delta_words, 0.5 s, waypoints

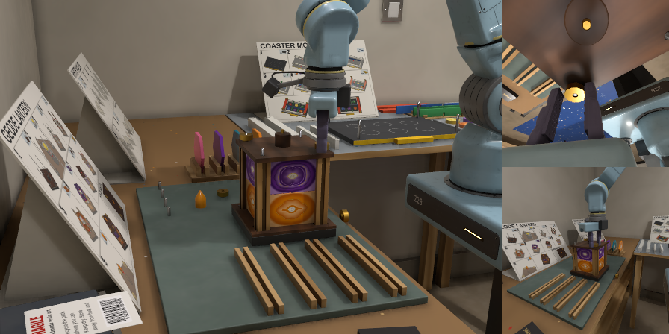R 121 225 906, 0 100 0, 14 0 99, 30. Base. Camera 406, 0 29 96, 100 0 0

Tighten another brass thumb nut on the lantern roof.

R right 0 tipaway 0 close 13 B500500500
